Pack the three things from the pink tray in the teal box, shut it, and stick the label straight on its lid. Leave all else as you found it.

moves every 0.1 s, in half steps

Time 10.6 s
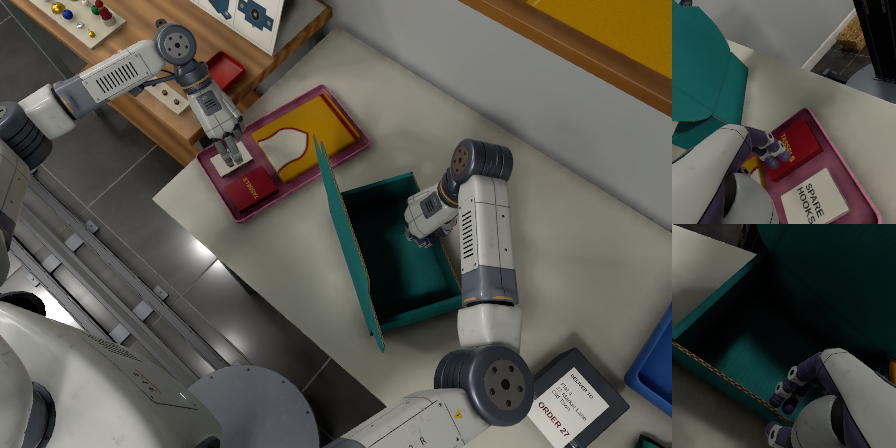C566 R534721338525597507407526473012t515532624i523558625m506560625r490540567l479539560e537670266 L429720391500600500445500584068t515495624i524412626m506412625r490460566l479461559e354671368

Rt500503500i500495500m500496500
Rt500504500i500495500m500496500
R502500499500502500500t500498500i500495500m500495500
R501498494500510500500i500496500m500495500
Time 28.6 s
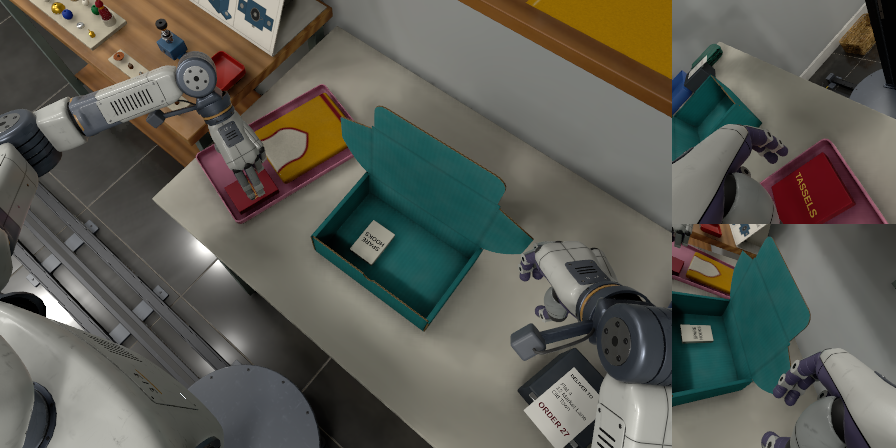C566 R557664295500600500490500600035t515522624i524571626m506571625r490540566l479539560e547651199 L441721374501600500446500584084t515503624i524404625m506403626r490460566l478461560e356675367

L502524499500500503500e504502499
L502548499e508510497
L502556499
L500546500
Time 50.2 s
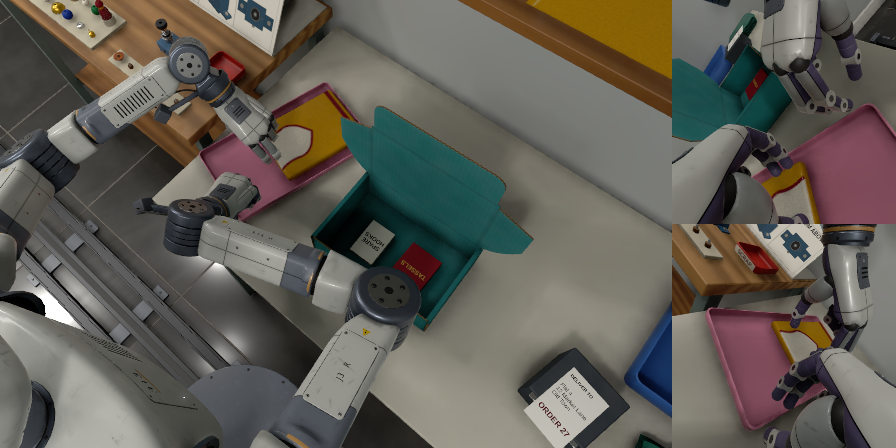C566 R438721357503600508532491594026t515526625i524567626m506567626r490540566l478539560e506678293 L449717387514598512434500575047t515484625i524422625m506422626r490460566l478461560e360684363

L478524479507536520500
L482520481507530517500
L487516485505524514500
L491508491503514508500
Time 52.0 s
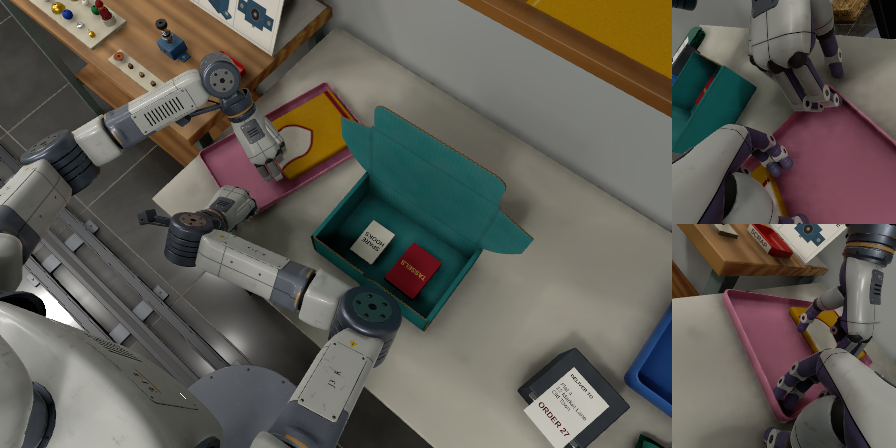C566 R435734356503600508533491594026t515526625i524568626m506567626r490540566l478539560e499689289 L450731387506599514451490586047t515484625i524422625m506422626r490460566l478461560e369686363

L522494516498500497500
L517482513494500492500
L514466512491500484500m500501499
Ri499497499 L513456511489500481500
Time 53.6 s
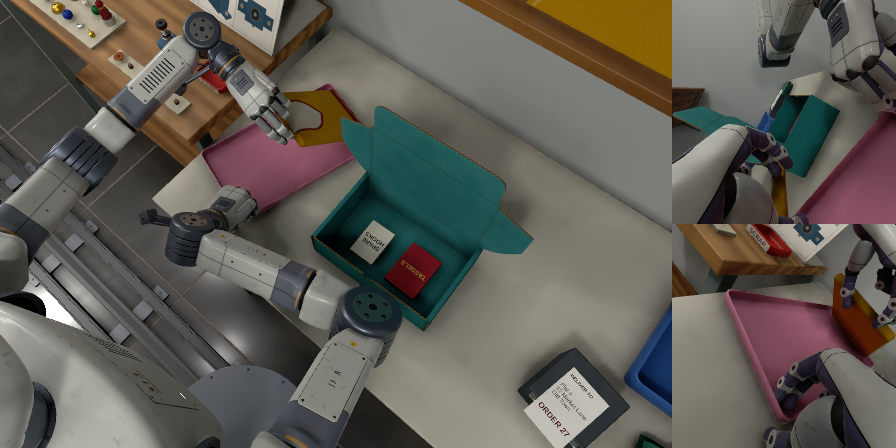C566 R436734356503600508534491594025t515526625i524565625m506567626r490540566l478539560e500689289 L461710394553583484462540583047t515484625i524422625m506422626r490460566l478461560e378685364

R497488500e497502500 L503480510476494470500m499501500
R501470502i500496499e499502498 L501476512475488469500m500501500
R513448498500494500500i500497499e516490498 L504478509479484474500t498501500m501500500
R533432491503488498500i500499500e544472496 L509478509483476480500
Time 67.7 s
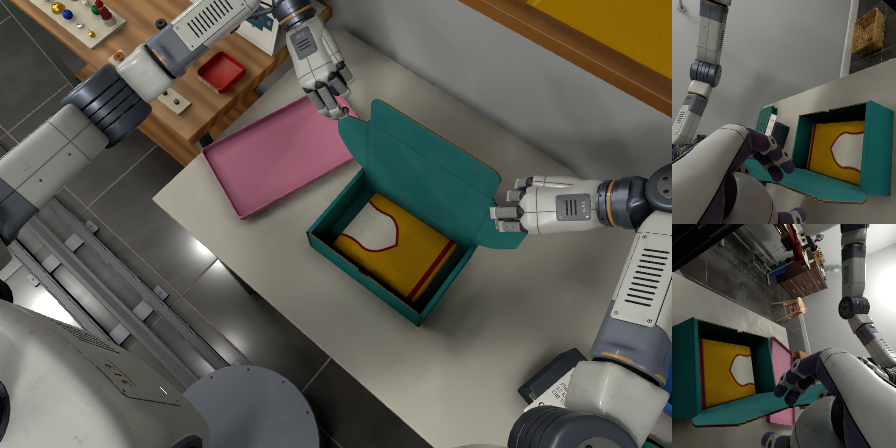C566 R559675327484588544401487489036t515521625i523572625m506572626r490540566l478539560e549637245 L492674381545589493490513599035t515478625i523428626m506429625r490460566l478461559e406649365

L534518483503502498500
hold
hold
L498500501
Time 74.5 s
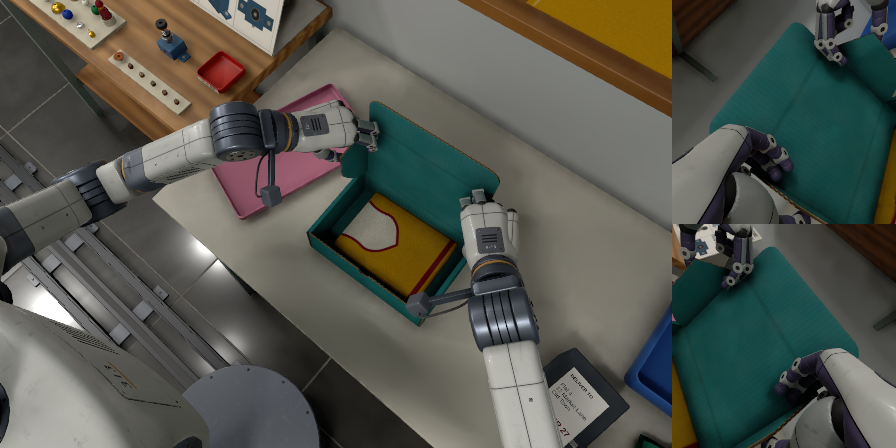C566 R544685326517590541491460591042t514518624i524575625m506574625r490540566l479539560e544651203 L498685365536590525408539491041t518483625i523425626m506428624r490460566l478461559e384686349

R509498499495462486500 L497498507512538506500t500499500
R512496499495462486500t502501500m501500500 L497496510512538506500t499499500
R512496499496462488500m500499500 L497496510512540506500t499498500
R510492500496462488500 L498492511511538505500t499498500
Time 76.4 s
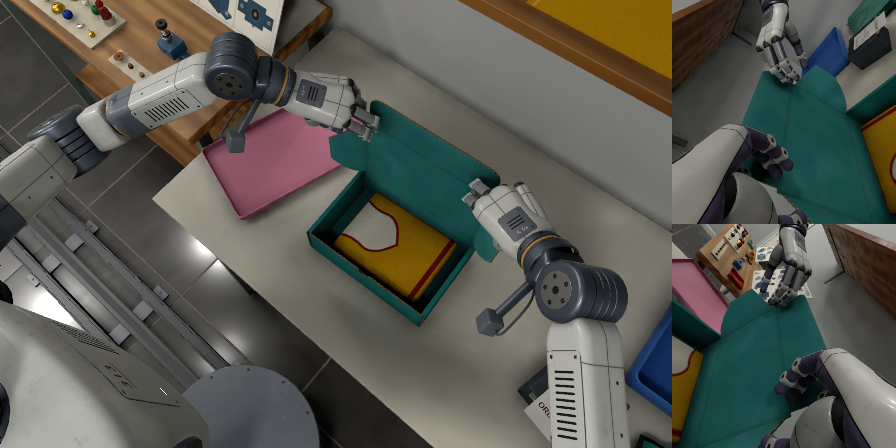C566 R548675326511590543447469579044t515518625i524576625m506576626r490540566l479539560e547645208 L497674368540590519412531537043t515482624i523424625m506424625r490460566l478461559e382669363

R527496490488522531500t500494500 L483498524467476506500i500495500
R527498490489522533500 L483500524467476506500
R529498489487524534500 L483498524465476506500
R527500490487524534500 L485498523465478506500
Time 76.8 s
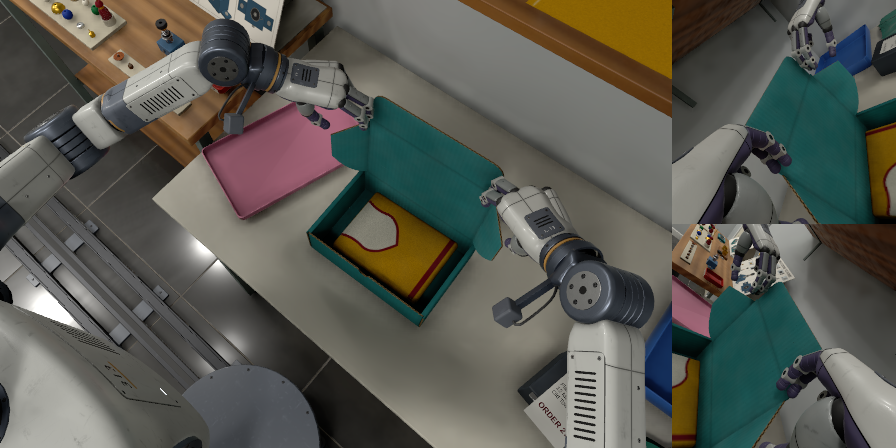C566 R553674324496594535467466588055t515512625i524582625m506582626r490540566l479539560e547645208 L493674372534594503407534515055t515488624i524418625m506418625r490460566l478461559e381669363

R524500493486522532500 L489498523465478506500
R523502498486520532500 L494502522466478507500
R521502505487520534500e504496516 L501504519465478506500
R517506510487520534500 L508506519465480506500
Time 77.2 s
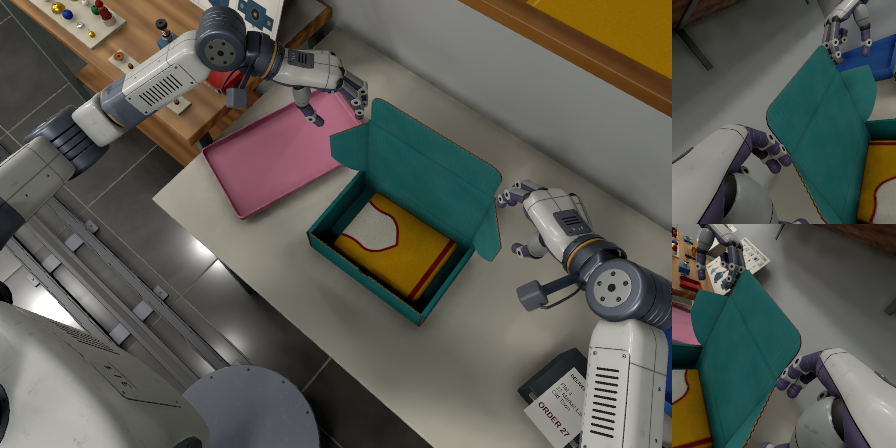C566 R557674323480594528487469594055t515512625i524582625m506582626r490540566l479539560e548644210 L492674376531594486405531493055t515488624i524419625m506418625r490460566l478461559e381669363

R515508514487520534500 L512506516465482506500
R513508515487520534500 L512506516465482506500
R513506515487518534500 L510506517465482506500
R513506515487518534500 L510508517463480507500
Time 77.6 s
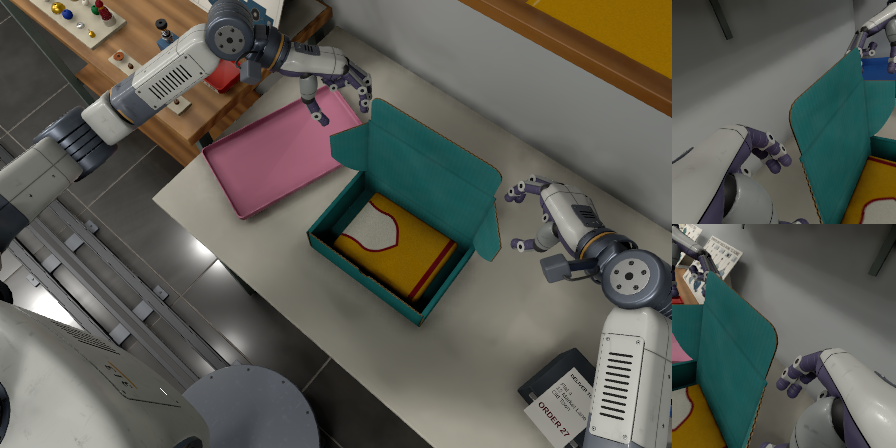C566 R559675326462589524506477597055t515512625i524582625m506582626r490540566l479539560e548645215 L494675378531589467406523474055t515488624i524419625m506418625r490460566l478461559e385669363

R515508514487518534500 L510508517463480507500
R514510512487520537500 L512510516465480506500
R510518510488520535500 L511516512465482506500
R506528508487518534500 L507528507465482506500
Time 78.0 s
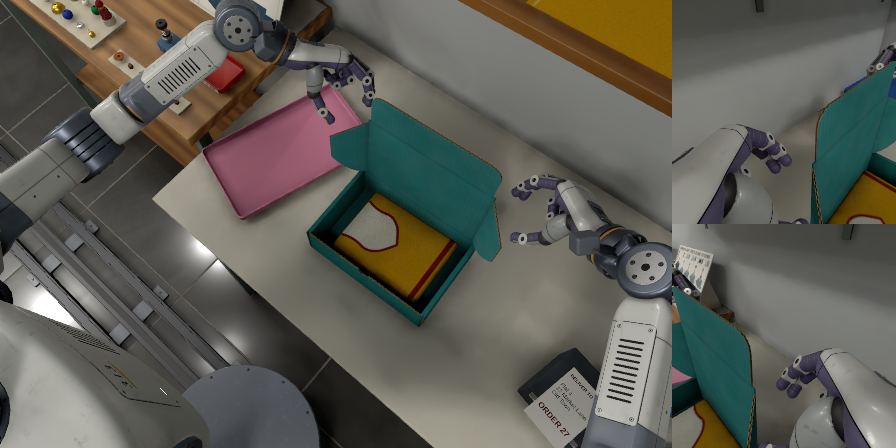C566 R560677328444580523523489597055t515512625i524582625m506582626r490540566l479539560e549647220 L496677381533580450410511458055t515488624i524419625m506418625r490460566l478461559e388669362

R498536504489516530500 L503536498468484503500
R489538498493512525500 L499538488476488500500
R471530487503502508500 L493530470493498493500
R455518478514490492500 L488518452511510487500
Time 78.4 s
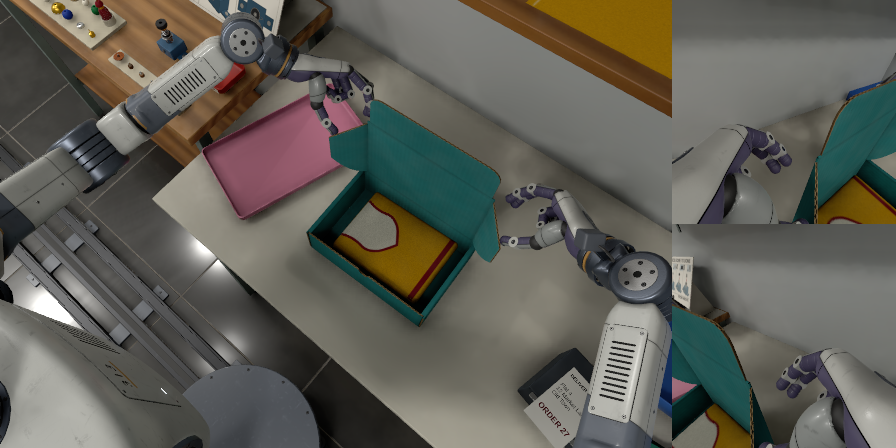C566 R558684328434571524531497595055t515512625i524582625m506582626r490540566l479539560e548650220 L496683378537571440413503450055t515488624i524419625m506418625r490460566l478461559e387674359

R443512479520482483500 L490512441520518486500
R441514486517478483500e495504472 L499512440521522488500t500500501
R442516498513478483500 L510518441517522490500
R445520505511480485500 L516520447517520490500
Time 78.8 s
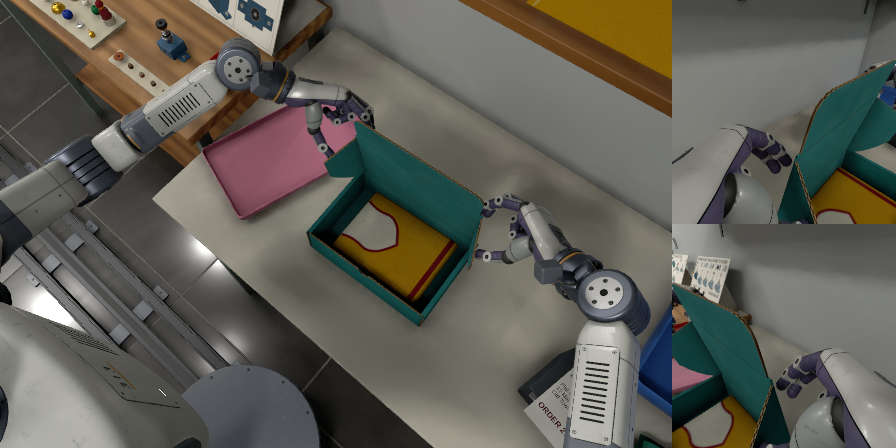C566 R547686325439576523517484597055t515512625i524582625m506582626r490540566l479539560e547651214 L495686367536576445408516463055t515489625i524419625m506418625r490460566l478461559e384679355

R451522503516484484500 L514522451519516489500
R455524495519490482500 L505524455521510485500
R461528484525494477500 L492530459526506481500
R468532476530498476500 L483534463530502476500t501497500i500502500m500502500r500500499e449536470
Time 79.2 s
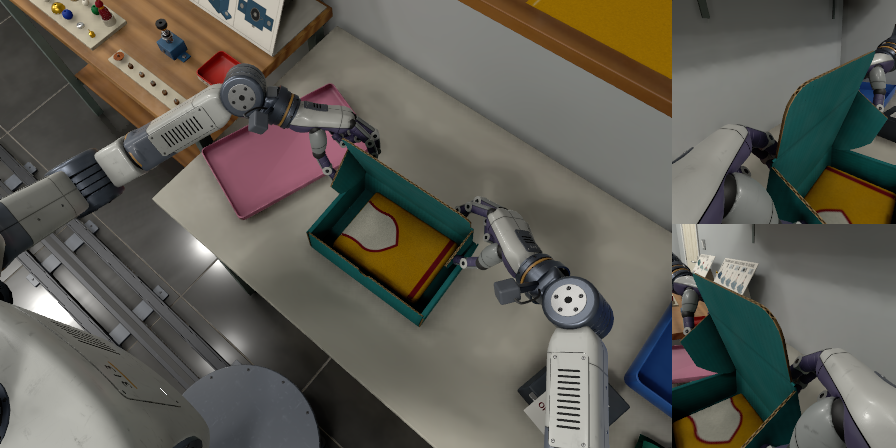C566 R539691324447580528506471595057t515510624i524582625m506582626r490540566l479539560e545654209 L497691359539580453408529474057t515490625i523418625m506418625r490460566l478461559e381684351

R474536474533498474500 L481536470533502474500t501492499i500504500m500504500r500500498l500499499
R479538478532498472500 L481538474533502474500r500500497l501499498
R479540481531496471500t501502499 L484540474534504476500i500505500r500500497l501500497
R483540483528494470500t501503499 L486540478535506480500t500494500i500506500m500503500r500500497l501500498
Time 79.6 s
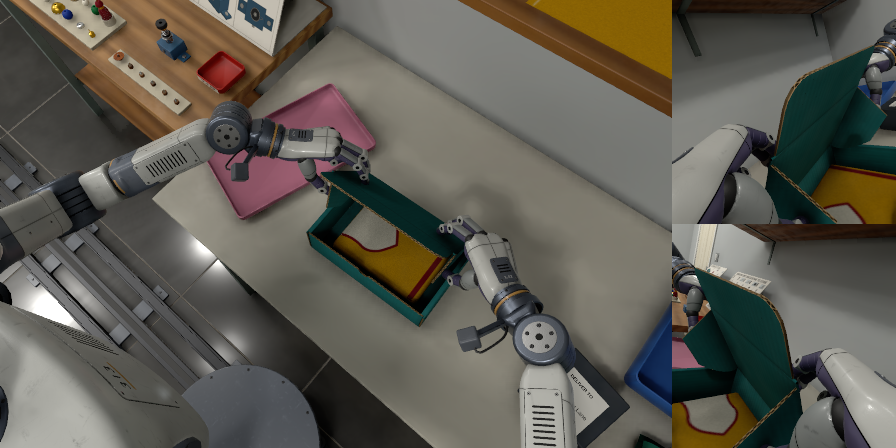C566 R535697320461581544497451587057t515510624i524582625m506582626r490540566l479539560e540658200 L493697354552580470414549484050t515486624i524419625m506422625r490460563l479461557e372691345

R485536486522488469500 L490536483536512484500t499494500r500500497l500500498
R490530493517484468500t500504500i500499500 L495532486536516492500t499495500r500500497l500499498
R490524497510482466500e495512503 L499530488536518499500t499497500i500503500m500499500r500499498
R493522500506482464500e501502504 L501526492537520500500t500499500
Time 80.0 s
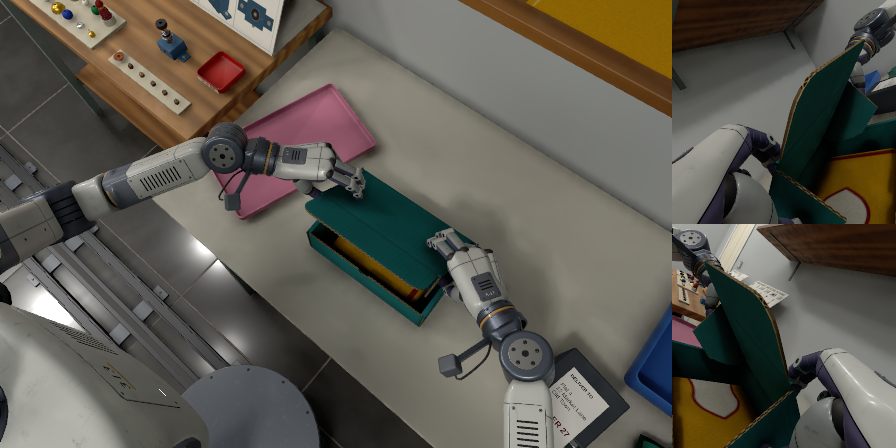C566 R532703318474582551478443579057t515510624i524582625m506582626r490540566l479539560e537664197 L492703351556582485418557505047t515485625i524421625m506424625r490459560l479460555e368692343

R493518500505482462500t500505501e505496507 L501522492537520503500r500499501l500500501
R493516500503482463500i501499501 L500520493538518505500i500501500m500499500r500500502
R492516499503482463500 L500520493539516506500t500498500l500500502
R493516497502484462500t500506500 L501520494539516506500m500499500r500501502
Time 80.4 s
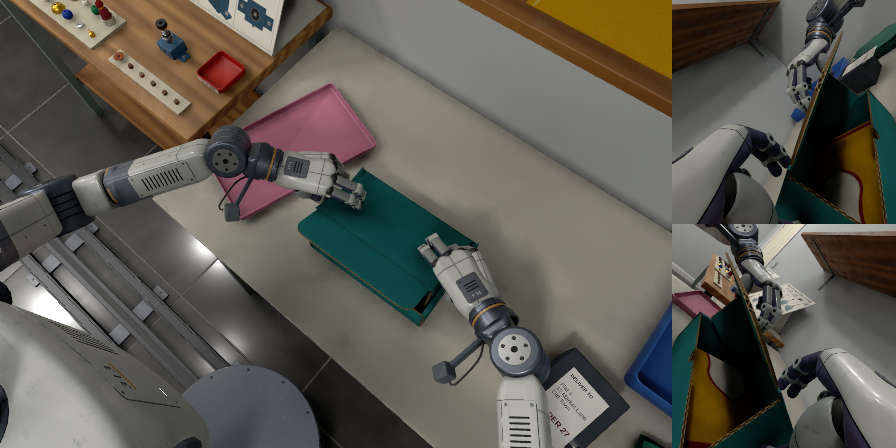C566 R531707318489585551455450574057t515510625i524582626m506582626r490540566l479539560e538663198 L491706350553585499419551529051t514488625i523421625m506422625r490459562l478460556e368690345

R493518497502486462500i500499500 L503520493539516506500l501501502
R492518499504486460500t500506500 L500518493539514506500r500500502
R490516500501488460500i500499499 L501516492539512509500
R490512500497490458500 L503512490540510511500
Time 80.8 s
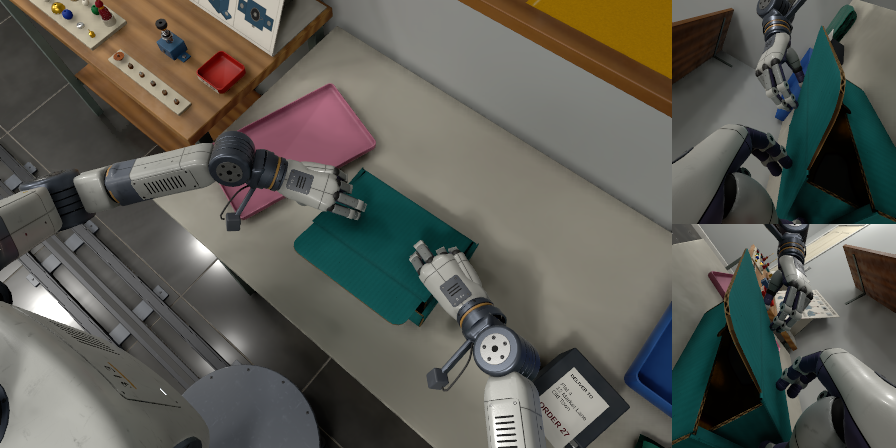C566 R530710317507585553437463568053t515513625i524581626m506582626r490540566l479539560e538661198 L491709349550585517421537548050t515487625i523422625m506422625r490459564l479461558e369688347

R488510501494490460500 L502512489539508514500t500499500
R491508501494490465500t499502499 L501508492535508514500l500500501
R507496495489496488500i500501500 L495496506509504513500
R525482490485502513500 L486482522484500512500t501500500i501496500m500497500r500500501
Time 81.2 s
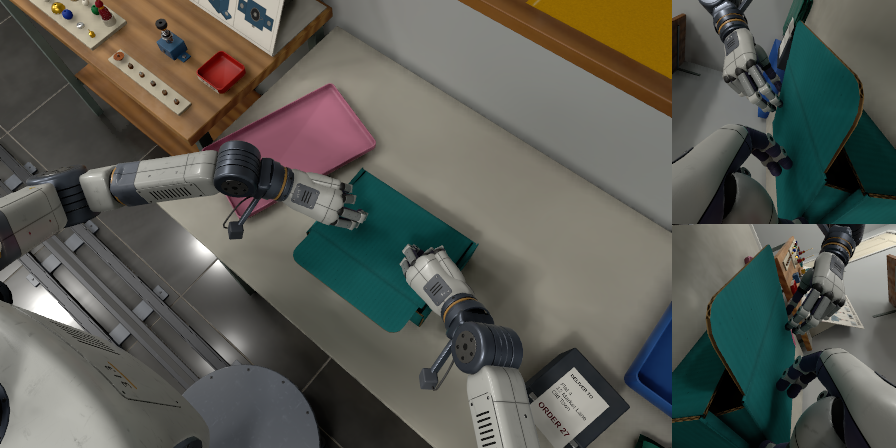C566 R530711317522584550427480565052t515515624i524581625m506582626r490540566l479539560e541657199 L491711348544584532421520558049t515487625i523422625m506422625r490459564l479461558e372687349

R539474489483506532500t500499500 L478474535465496510500t500502500m500496500r500500502l500500501
R541470488482506537500t500497500 L479470540460494509500i500497500m500497500
R550470484482506537500e509488513 L474470546461492511500
R558470478481508536500 L468470552461492511500
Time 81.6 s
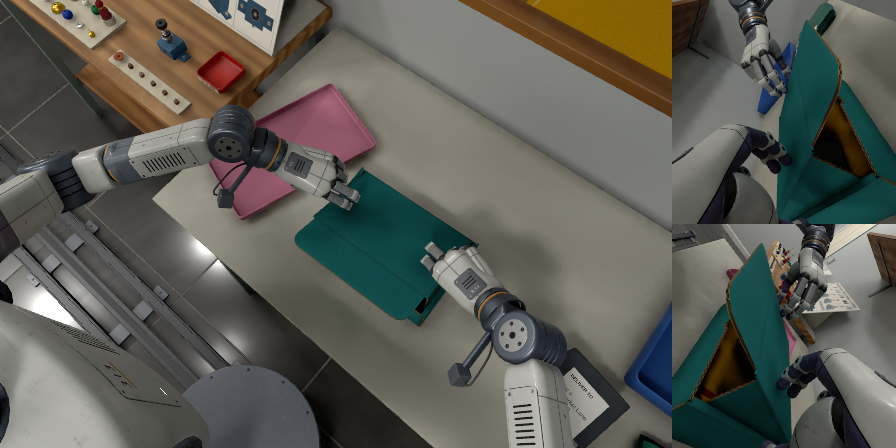C566 R537706314504592539435473571054t515513624i524582625m506582626r490540566l479539560e542655201 L487705355537592511417527549055t515488625i524418625m507418625r490459566l479461559e371682354

R566472475480508534500 L463472558460492514500
R561474476480508534500 L463474558462492512500
R541482485486506522500 L476482539476494507500
hold
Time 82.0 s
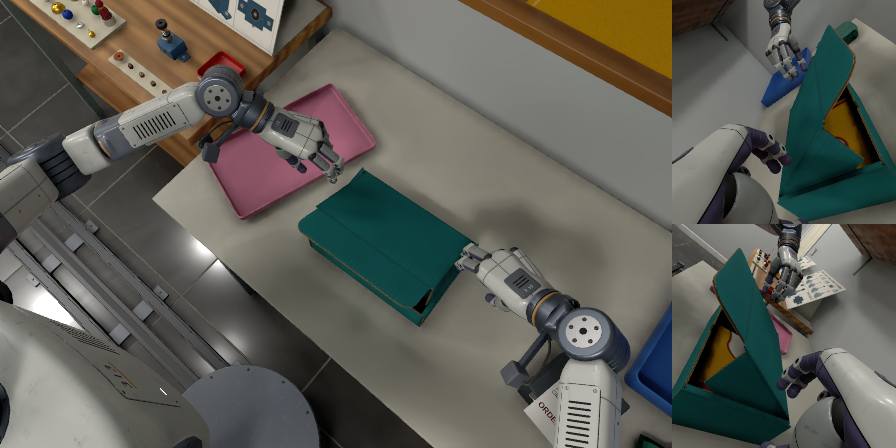C566 R548701309486595528445469577054t515513624i524582625m506582626r490540566l479539560e543654203 L480701365531595491413532538055t515488625i524418625m507418625r490459566l479461559e369678357

hold
R499500498500500500500 L499500498501500502500
hold
hold
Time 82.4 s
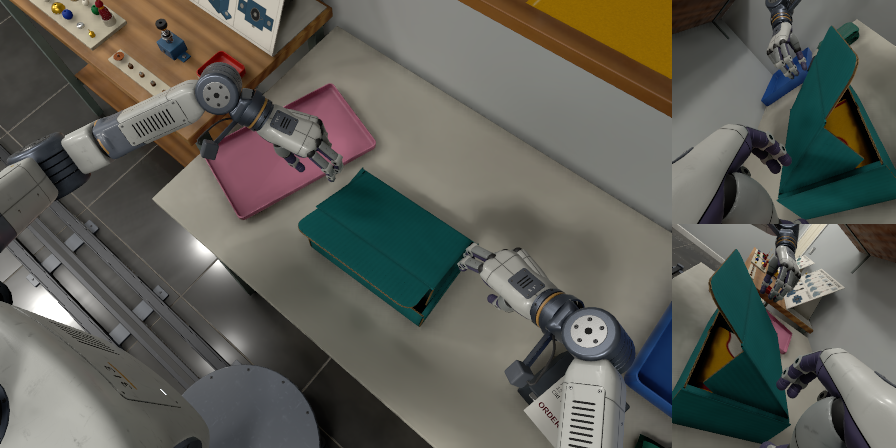C566 R548701309485595528445469578054t515513624i524582625m506582626r490540566l479539560e543654203 L480701365530595491413531538055t515488625i524418625m507418625r490459566l479461559e369678357

R501488504493506505500t500488500i500511500m500511499 L497498495499500491500t500495500i500510500m500510500
R500474510487510509500t501477500i500522500m500523500 L491496487496500481500
R499456516480516514500t501481500 L485494479493500470500t500495500i500505500m500505500
R497448520476520517500t500489499 L481492474492500461500t500496500i500503500m500502500
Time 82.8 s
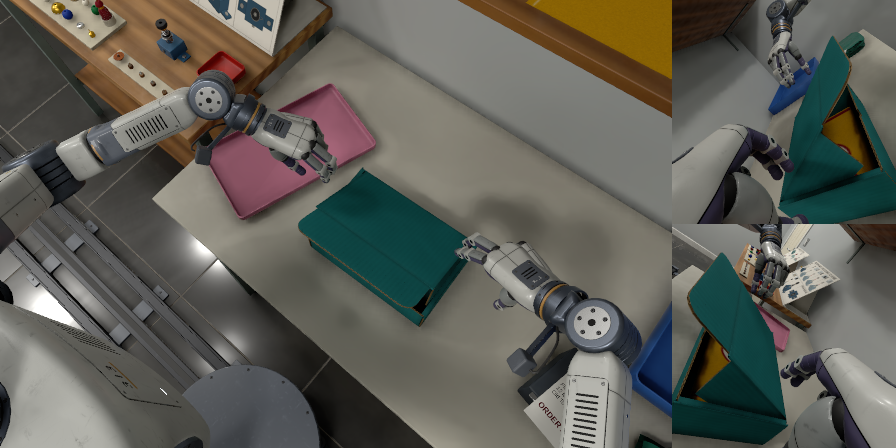C566 R548696310481596521452472583095t515492624i524602625m506602626r490540566l479539560e544653205 L479700362540591489417541537042t515484625i524427625m506427625r490459566l479461559e365681354

R498440521472522520500t500497499m500503499 L483492473492500459500t500496500
R498440521472522520500 L482492471492500459500t500495500
R497442520472520520500 L483492470491500460500t500494499i500503499m500504499r500500499
R497442520472520520500 L483492470490500458500t500498500i500499500m500501500r500501500
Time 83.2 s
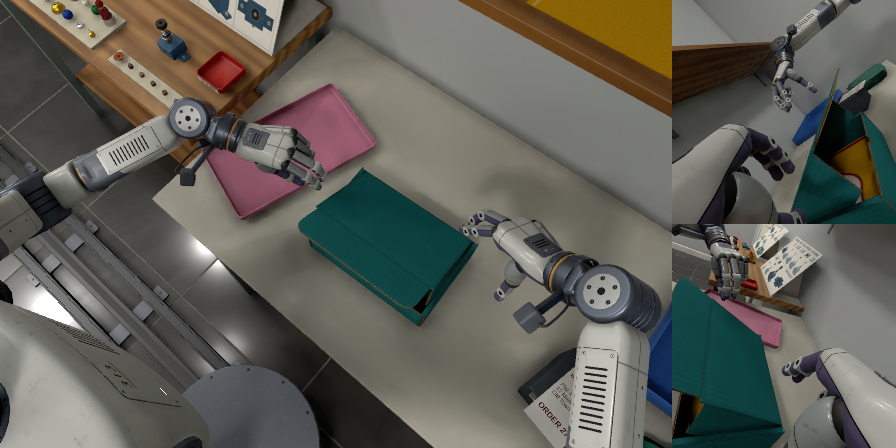C566 R547685314471595507468483593096t515490623i524604625m506604625r490540566l479539560e547650212 L476697357563576484431564534034t515478625i524429625m506429625r490459566l479461559e357690344

R498442521471522521500 L483492470491500457500i500499500
R498442521471522518500 L485492472492500459500t500501500
R498444521471522518500e511472543 L485494472492502459500m500499500
R498448521472522520500e510474545 L485494472492502459500
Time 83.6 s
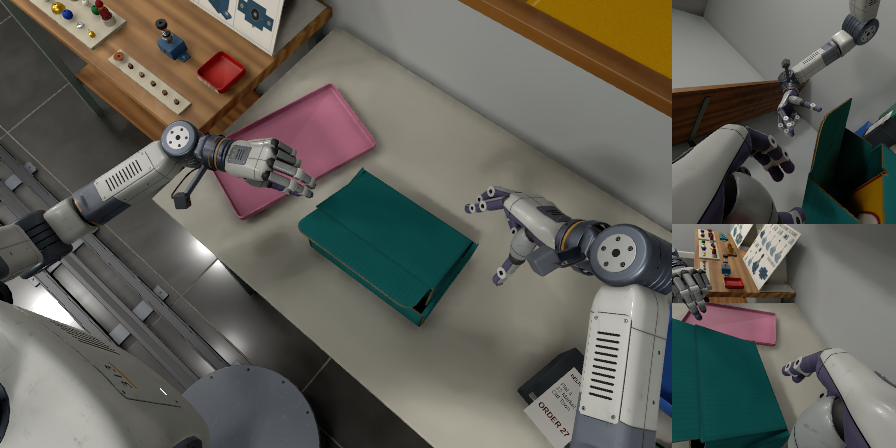C566 R546674317459591494483499599096t515489623i524604625m506605625r490540566l479539560e549646220 L473695351582555481452582530034t515478624i524428625m507429625r490460566l479461559e355699329

R493458525472522520500 L485494472492500459500
R485474530474522519500 L486494473491500460500
R478496538474524519500 L487496475492500464500
R473516544474526519500 L490496480495500472500
